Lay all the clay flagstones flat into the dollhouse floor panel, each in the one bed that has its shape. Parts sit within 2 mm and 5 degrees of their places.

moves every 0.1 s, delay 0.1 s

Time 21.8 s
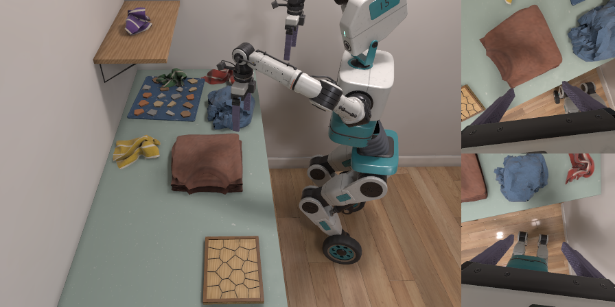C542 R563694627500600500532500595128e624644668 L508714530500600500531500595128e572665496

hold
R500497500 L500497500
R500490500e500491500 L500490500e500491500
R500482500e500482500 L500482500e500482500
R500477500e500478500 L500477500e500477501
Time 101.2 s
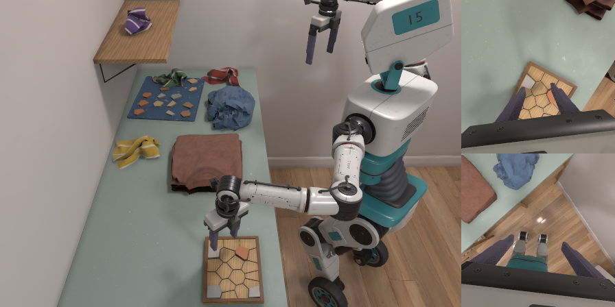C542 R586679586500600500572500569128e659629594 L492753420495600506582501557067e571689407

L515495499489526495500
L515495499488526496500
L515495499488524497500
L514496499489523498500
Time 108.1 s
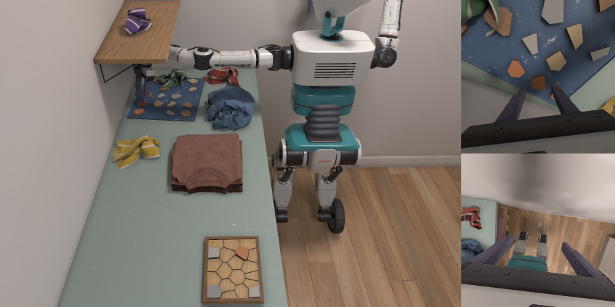C542 R611679702500600500600500502128e671628659 L386761636479596483562500422067e468695613

L499512499
L500513499501499500500
L500510500501499500460
L500505500500500500460
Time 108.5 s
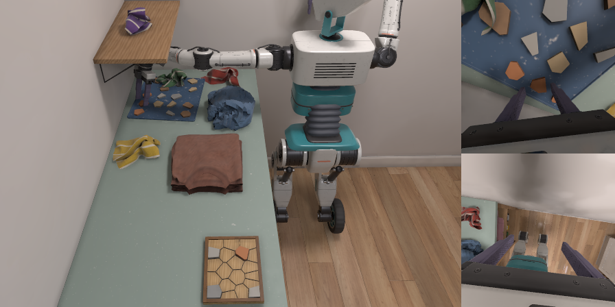C542 R611679702500600500600500502128e671628659 L386766635479596483563500422067e468695614

L500502500500500500460
hold
L500500500500500500460
L500500501500500500490
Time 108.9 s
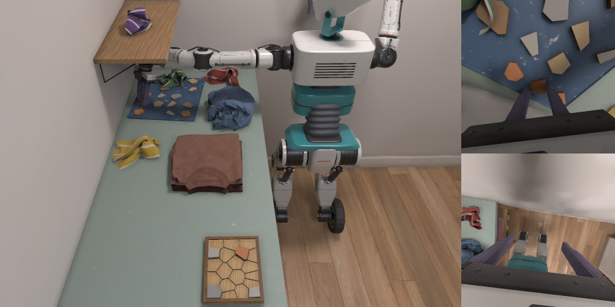C542 R611679702500600500600500502128e671628659 L386767635479596483563500422042e468696614

L500500501500500500490
L500500500500500500490
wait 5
L505493501
L511486501500498500500
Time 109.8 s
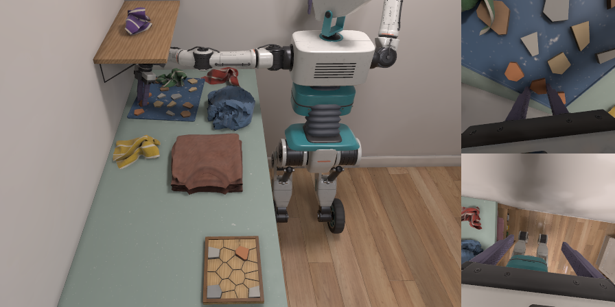C542 R611679702500600500600500502128e671628659 L386767635479596483563500422042e468696614

L525486501501491500500e503497474
L539491502501483499500
L549496501501475498500
L554499501502468497500
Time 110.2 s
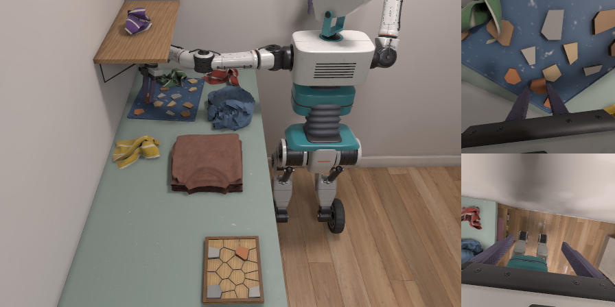C542 R611679702500600500600500502128e671629659 L396762636480596481573502431042e469694603

L553501501503464497500
L548502500503463497500
L543502500503463497500
L539501501504463498500e505503486
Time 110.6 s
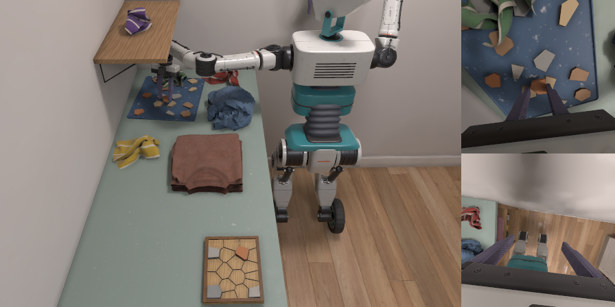C542 R611679702500600500600500502128e671629659 L418762637493597478597502475042e472692594

L536500501504463499500e507504483
L533499500503463499500e507503484
L530498500503463499500e507502485
L527497500503463500500e508502484
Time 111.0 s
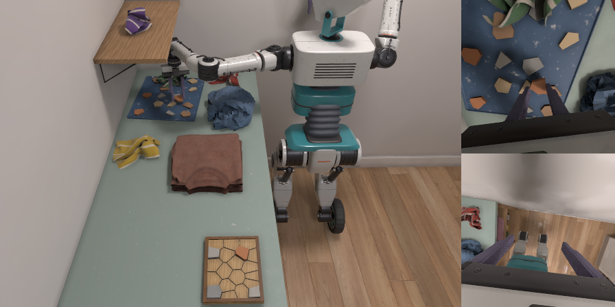C542 R611679702500600500600500502128e671629659 L434762637504599483595501530042e475693587

L524496500503463501500
L522494500503463501500
L520493500502463502500
L517492499502463502500e511502483
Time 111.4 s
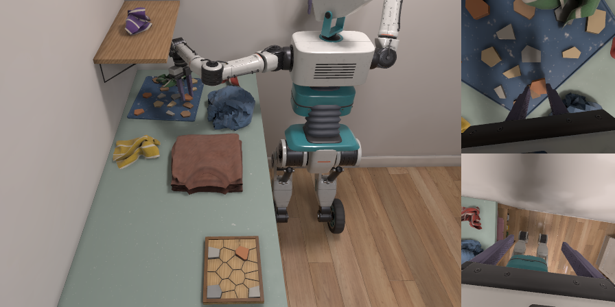C542 R611679702500600500600500502128e671629659 L445760637509599492565500576042e479694579

L515491499502464502500
L514490499501464502500
L513487499500464502500
L511484499500463502500e509498489
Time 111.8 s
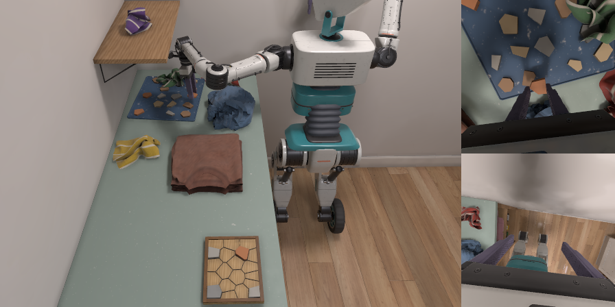C542 R611679702500600500600500502128e671628659 L452756636507600499515500599042e484693572

L509482499500463503500e508497491
L508479498499464503500e506494494
L508474499499466502500e503491498
L507471499499468501500e502489499
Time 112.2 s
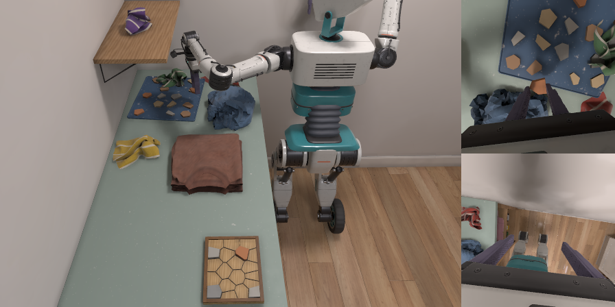C542 R611679702500600500600500502128e671629659 L456748636502600501461500592042e488691568

L505470500499474501500e500488502
L505470500499482501500e500483504
L504476501499490500500e502479503
L502483501500495500500e502484502
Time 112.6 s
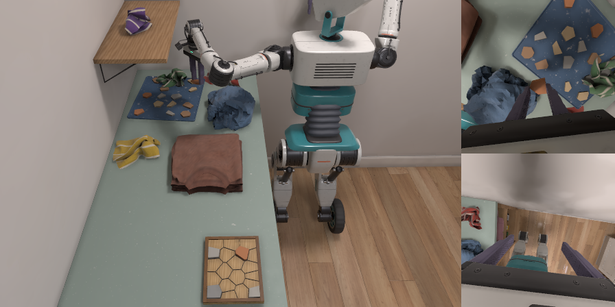C542 R611679702500600500600500502128e671629659 L459735636500600500429500570042e488685569

L501491500
L500497500
hold
hold
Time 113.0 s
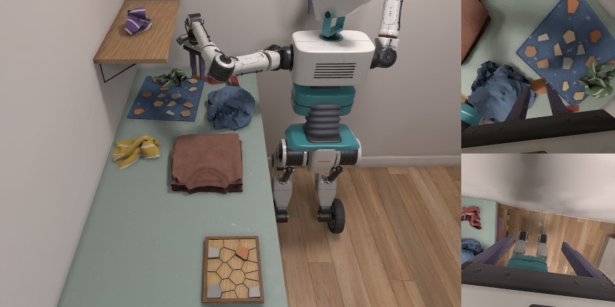C542 R611679702500600500600500502128e671629659 L459730636500600500426500567042e489681569

B499500501
B495500505
B487500512
B477500521
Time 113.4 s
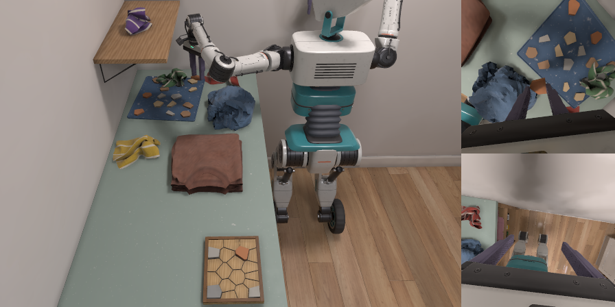C542 R611679701500600500600500503128e671629658 L459730633500600500425500566042e489681568

L500500498 B468499531
R499499498 L500500497 B460498539
B452498545
B446498551
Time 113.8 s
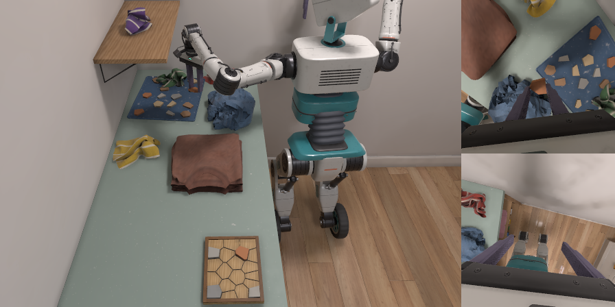C542 R602679686500600500599500513128e667629651 L458730603500600500419500558042e494681544

B441497557
B437496562
L500499499 B433496564
B432496566
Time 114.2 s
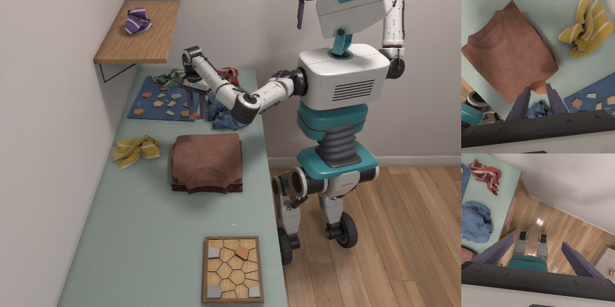C542 R591679657500600500595500530128e661629635 L464730550500600500410500543042e509681501

B431496566
B432496565
B435496563
B439496560
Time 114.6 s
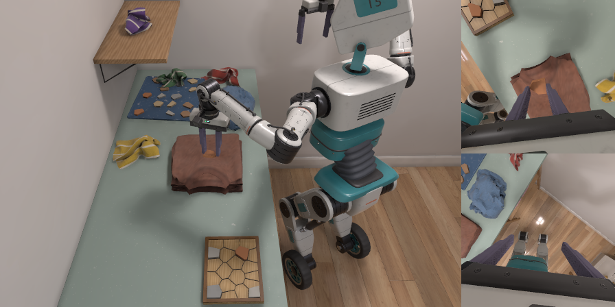C542 R586679623500600500587500549128e658629616 L482730493500600501403499524042e536681454

L500500501499500500500 B443497556
B448497550
L500500501 B455498543
B463499536
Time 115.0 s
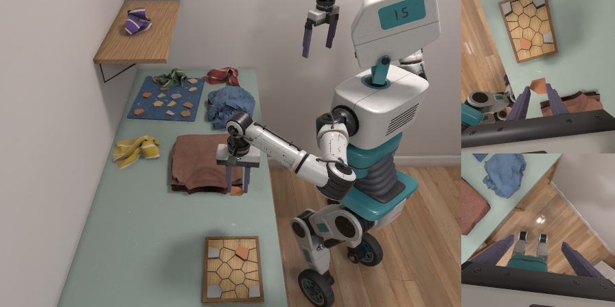C542 R586679595500600500578500562128e659629599 L506730450499600500400499508042e567681419

B472500528
L499500501 B481500519
L499500502 B490500510
R500501502
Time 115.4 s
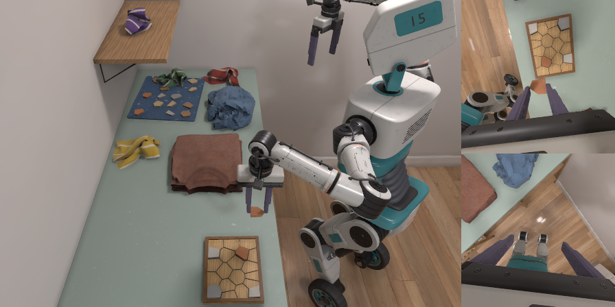C542 R588679582500600500573500568128e660629591 L518730432499600500400499500042e584681403

hold
hold
hold
hold
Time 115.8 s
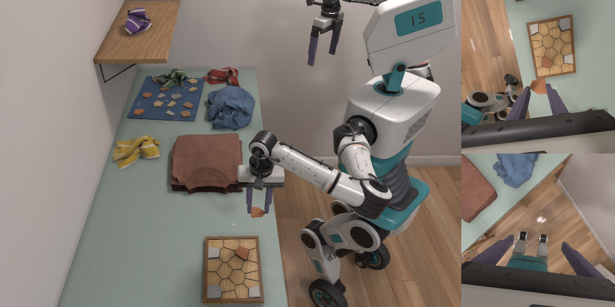C542 R588679583500600500573500568128e660629591 L518730432500600500400500500042e585681402

L494503494
L488507487501500500500
L481511479503500500500
L475513474505500500500
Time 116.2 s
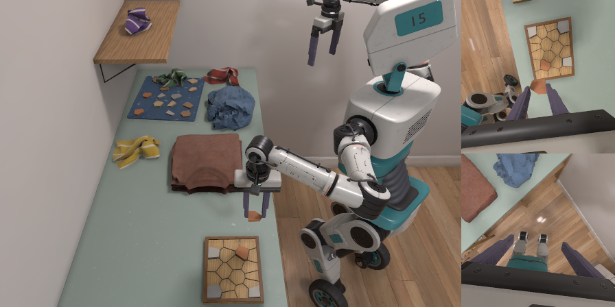C542 R588679583500600500573500568128e661629591 L515732428500600501400500500042e584682402

L469516468506499500500
L465519465508499501500
L465521463509500501500
L465522464509500501500
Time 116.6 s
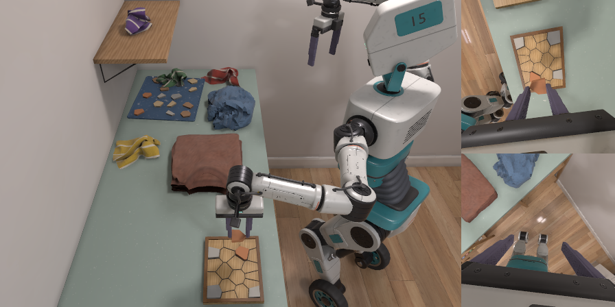C542 R588679583500600500573500568128e661629591 L501739414501599513400501500042e576685403

L468523468507499501500
L471524471506499501500
L477525476505499501500
L483528483503500501500
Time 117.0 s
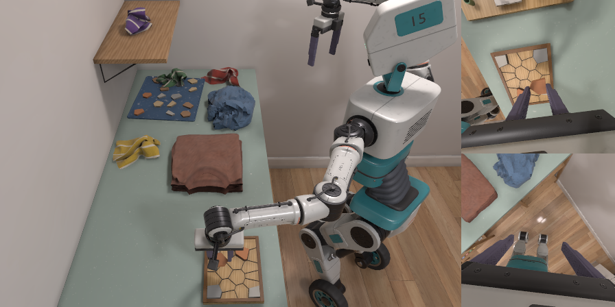C542 R588679583500600500573500568128e661629591 L488750401500597526400501499042e561690407

L489526489
L494521494
L498515498
L499509499
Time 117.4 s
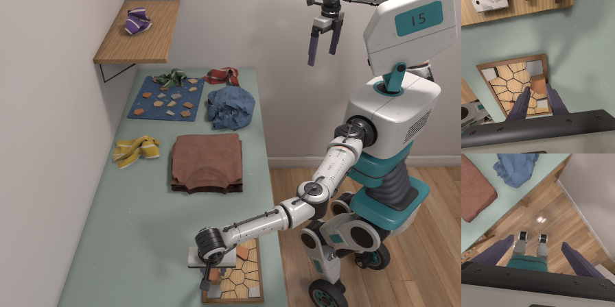C542 R588679583500600500573500568128e661629591 L484760397500596527400500499042e552694412

L500504500
L500502500
L500501500
hold
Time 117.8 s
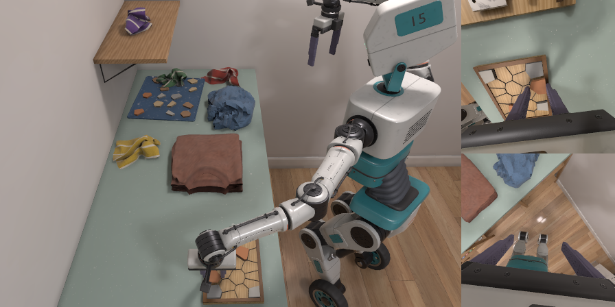C542 R588679583500600500573500568128e661629591 L484762396500596527400500499042e552695412

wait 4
L501502500
L502504500500499500500
L501505500
L500505500
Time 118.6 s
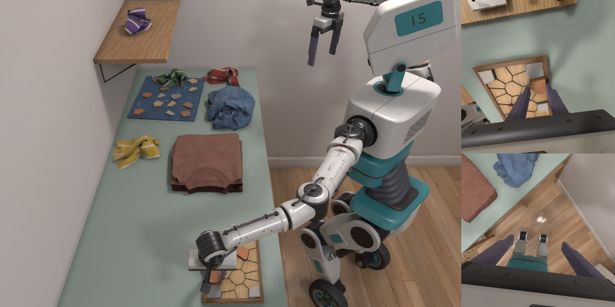C542 R588679583500600500573500568128e661629591 L485763397499596527400500499042e552695412

L500504500
L500503500
hold
hold
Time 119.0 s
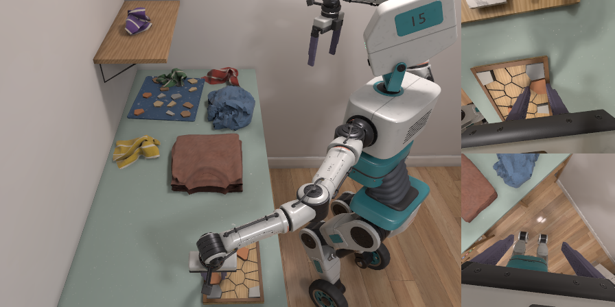C542 R588679583500600500573500568128e661629591 L485765397499596527400500498042e552696412

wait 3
L500500500500500500510
L500500500500500500506
hold
hold
L500495501
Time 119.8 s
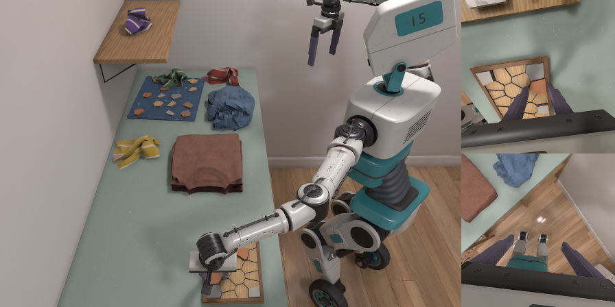C542 R588679583500600500573500568128e661629591 L485765397499596527400500498052e552696412

L500486502
L501477509500500500525
L500472521498501500500
L500471533496501500500
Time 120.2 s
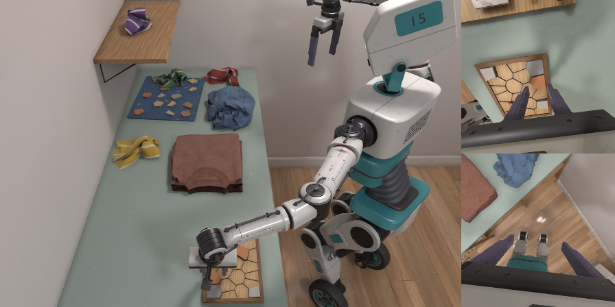C542 R588679583500600500573500568128e661629591 L485759398499596527400500498048e554694411

L500472544495501500500
L500475551494501499500
L500478554494501499500e499497501
L500480555495501500500
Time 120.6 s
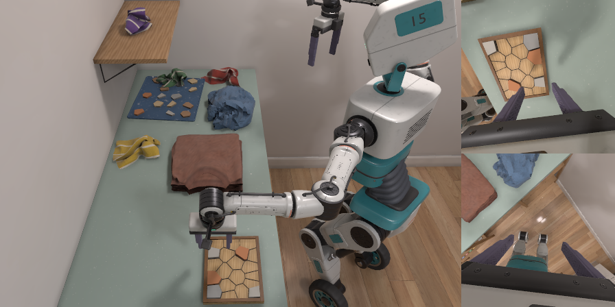C542 R588679583500600500573500568128e660629591 L485747416500598519400500500073e559689408

L500481554495501500500
L501482554494501499500
L500483555494501500500
L500483554495501500500
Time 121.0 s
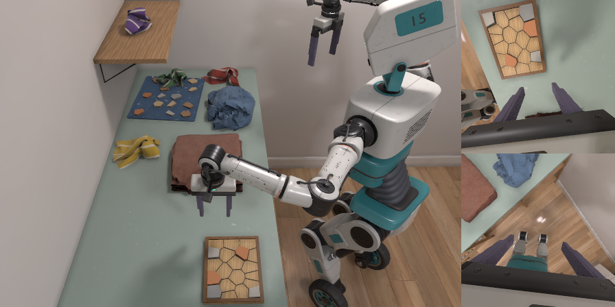C542 R588679583500600500573500568128e661629591 L485738440500600509400500501073e554688411

L500484552496501500500
L500486546497501500500
L500488539498501499500
L499491528
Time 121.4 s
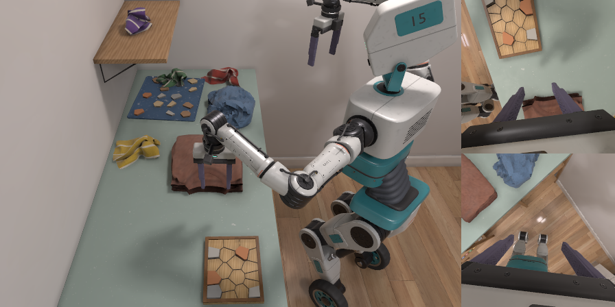C542 R588679583500600500573500568128e661629591 L485731462499600502400499502073e542691420

L499495517500500500500
L500497510
L500497508e495501505
L500499505e497500504
